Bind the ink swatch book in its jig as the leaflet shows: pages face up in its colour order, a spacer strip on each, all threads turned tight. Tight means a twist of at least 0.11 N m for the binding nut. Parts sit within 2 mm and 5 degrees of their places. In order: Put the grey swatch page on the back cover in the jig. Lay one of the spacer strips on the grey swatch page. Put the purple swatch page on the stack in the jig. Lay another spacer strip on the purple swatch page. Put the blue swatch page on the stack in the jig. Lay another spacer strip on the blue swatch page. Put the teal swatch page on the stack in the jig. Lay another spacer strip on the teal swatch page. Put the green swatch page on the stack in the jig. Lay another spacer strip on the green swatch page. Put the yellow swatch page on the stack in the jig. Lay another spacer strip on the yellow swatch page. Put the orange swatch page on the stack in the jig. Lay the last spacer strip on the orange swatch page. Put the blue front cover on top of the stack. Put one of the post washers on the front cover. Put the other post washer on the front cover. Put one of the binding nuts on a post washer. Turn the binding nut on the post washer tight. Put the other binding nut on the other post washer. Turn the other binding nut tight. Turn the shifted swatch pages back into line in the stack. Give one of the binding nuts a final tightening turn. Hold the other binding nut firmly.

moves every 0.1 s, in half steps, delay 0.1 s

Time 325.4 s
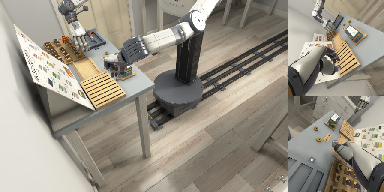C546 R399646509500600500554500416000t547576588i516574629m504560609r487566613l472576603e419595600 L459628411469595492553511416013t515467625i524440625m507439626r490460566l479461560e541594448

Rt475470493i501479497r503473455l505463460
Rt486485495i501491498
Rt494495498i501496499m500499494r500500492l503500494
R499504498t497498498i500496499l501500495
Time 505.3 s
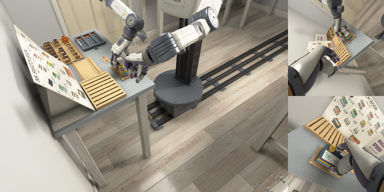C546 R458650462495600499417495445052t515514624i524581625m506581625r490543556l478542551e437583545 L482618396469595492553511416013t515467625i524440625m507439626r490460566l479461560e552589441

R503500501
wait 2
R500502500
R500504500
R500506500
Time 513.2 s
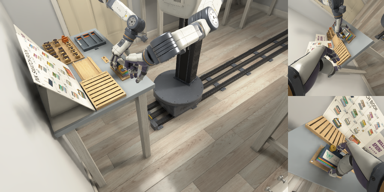C546 R458651462493600499417493445075t515502624i524591626m506592626r490540566l479539559e437585544 L482618396469595492553511416013t515467625i524440625m507439626r490460566l479461560e552589441

R500488500
R500476500
R500468500502498499500
R499464498501490497500
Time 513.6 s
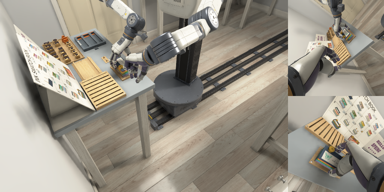C546 R458647462493600499417494444075t515502624i524591626m506592626r490540566l479539559e437582544 L482618396469595492553511416013t515467625i524440625m507439626r490460566l479461560e552589441

R500464496501480497500
R499470492501466497500
R499478487503452497500e480480529
R498484486504446494500
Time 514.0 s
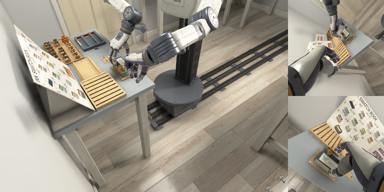C546 R458641460495600499432496427075t515502624i524591626m506592626r490540566l479539559e434579549 L482618396469595492553511416013t515467625i524440625m507439626r490460566l479461560e552589441

R497484484502446495500
R497486484502446495500
R500486485502448495500
R500490489500464496500
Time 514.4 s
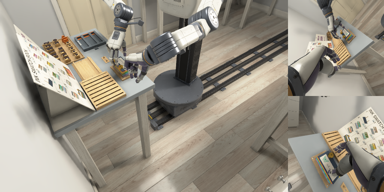C546 R458638457499600500463500407075t515502624i524591626m506592626r490540566l479539559e430578554 L482618396469595492553511416013t515467625i524440625m507439626r490460566l479461560e552589441

R500496496
hold
hold
R501502497500480500500t500505500i500497500m500495500e498496505
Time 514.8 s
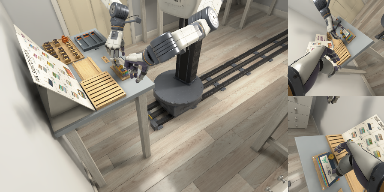C546 R458637456500600500470500405075t515502624i524591626m506592626r490540566l479539559e430578555 L482618396469595492553511416013t515467625i524440625m507439626r490460566l479461560e552589441

R500502496500462500500t500512500i500489500m500488500
R498502495500452500500t500512500i500489500m500488500
R499502494500450500500t500511500i500490500m500488500
R501504493500450500500t500510500i500488500m500489500
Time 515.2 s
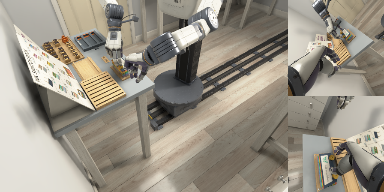C546 R458638455500600500500500400050t515514624i524580626m506578626r490540566l479539559e429580557 L482618396469595492553511416013t515467625i524440625m507439626r490460566l479461560e552589441

R501502493500450500500t500509500i500495500m500494500
R501502493500450500500t500502500i500494500m500496500
R499502494500450500500t500503500
R501504493500450500500t500503499i499495499m500496499e512524479
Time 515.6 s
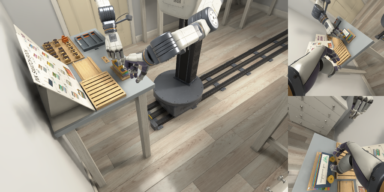C546 R458638454500600501534501406035t515521625i524571626m506571626r490540566l479539559e430585555 L482618396469595492553511416013t515467625i524440625m507439626r490460566l479461560e552589441

R501504493500450500500t500502500i500499500m500499500
R501504493500450500500
R500508496500452500500i500501500
R499510494498460501500m500501500
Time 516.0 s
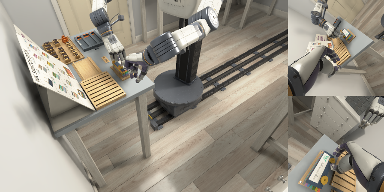C546 R459639452500600501564500423032t515523624i524570626m506570626r490540566l479539559e433590550 L482618396469595492553511416013t515467625i524440625m507439626r490460566l479461560e552589441

R498514496500472500500
R499514498500486500500
R500512500500494500500
R500512500
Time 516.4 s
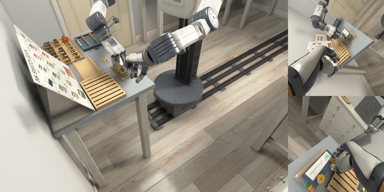C546 R458642452500600500574500433032t515523625i524570625m506570626r490540566l479539559e436593547 L482618396469595492553511416013t515467625i524440625m507439626r490460566l479461560e552589441

R500512500
R500512500
R500512500
R500512500
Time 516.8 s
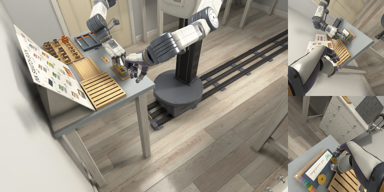C546 R458644452500600500574500433032t515523625i524570625m506571626r490540566l479539559e436594547 L482618396469595492553511416013t515467625i524440625m507439626r490460566l479461560e552589441

R500512500
hold
hold
hold
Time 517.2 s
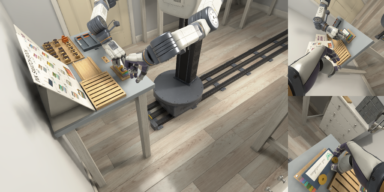C546 R458645452500600500574500433032t515523625i524570625m506570625r490540566l479539559e436595547 L482618396469595492553511416013t515467625i524440625m507439626r490460566l479461560e552589441

R498500501
R497498499500502500500t500501500
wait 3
Rt500505500i500490500m500495500
hold
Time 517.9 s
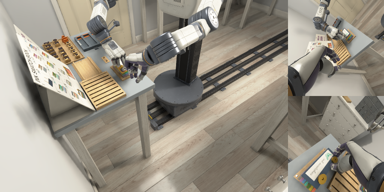C546 R458645452500600500573500432031t515524625i524570625m506570625r490540566l479539559e436595547 L482618396469595492553511416013t515467625i524440625m507439626r490460566l479461560e552589441

Rt500505500i500495500m500494500
Rt500505500i500498500m500494500
Rt500505500i500499500m500495500
Rt500503499i500497499m500499499
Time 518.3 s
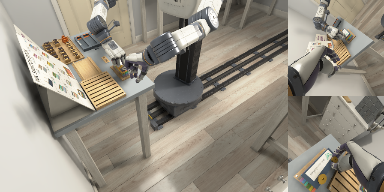C546 R458645452500600500573500432019t515529625i524562626m506564626r490540566l479539559e436595547 L482618396469595492553511416013t515467625i524440625m507439626r490460566l479461560e552589441

Rt501507498i499496499m500497498r500500498l500500498
Rt501510496i499495498m500496497r500500497
R500500500500518500500t501509497l501500497e489490514
R500498500500552500500i499495499m500495499r500500497
R501498502500576500500t501507499i500496500m500496500r500500497l501501498
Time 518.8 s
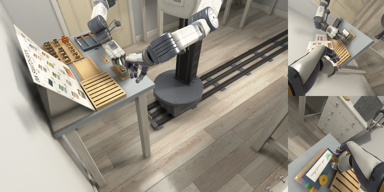C546 R458645452500600501562501421017t515530624i524561625m507563625r490540562l479539556e434593550 L482618396469595492553511416013t515467625i524440625m507439626r490460566l479461560e552589441

R501498502498580501500m499496499l500500498e475452531
R501498502500578500500t501508499i499495499m499495498r500500497l500500498e485456520
R503500501500580500500t502509498i499495498m499493497l500500498e495488504
R502500499500582500500t502510497r500501497l500501498e503514497
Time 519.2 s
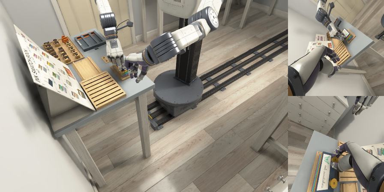C546 R459645452500600500511500401016t515531624i524560626m506564626r491540559l479540554e430586554 L482618396469595492553511416013t515467625i524440625m507439626r490460566l479461560e552589441

R500500500500586500500t502509497l500501498
R500498500500588500500
R500500500501590502500r499501499l500501499
R500500500501590502500
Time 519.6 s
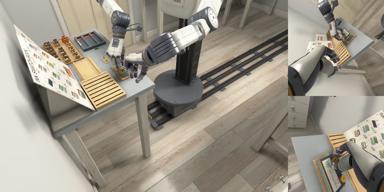C546 R458645452500600500453500412016t515531624i524560625m506564626r490541557l479541552e434588549 L482618396469595492553511416013t515467625i524440625m507439626r490460566l479461560e552589441

R500500500501590502500
R500500500502590499500t501509498r500501499l500501499e554502436
R502500499502590499500
R503500501503590501500
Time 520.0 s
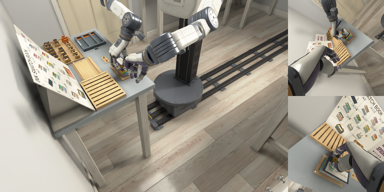C546 R458645451501600500410500456016t515531624i524560625m506563626r490542556l478542551e444589538 L482618396469595492553511416013t515467625i524440625m507439626r490460566l479461560e552589441

R503502501503590501500e571510439
R501502502503590501500e574500445
R500500500503590501500
R501500502502584499500
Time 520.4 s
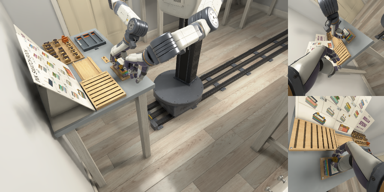C546 R458645451500600500401500511016t515530624i524560625m506563625r490542556l478542551e454590529 L482618396469595492553511416013t515467625i524440625m507439626r490460566l479461560e552589441

R503500503500552500500
R503500501500520500500
hold
hold
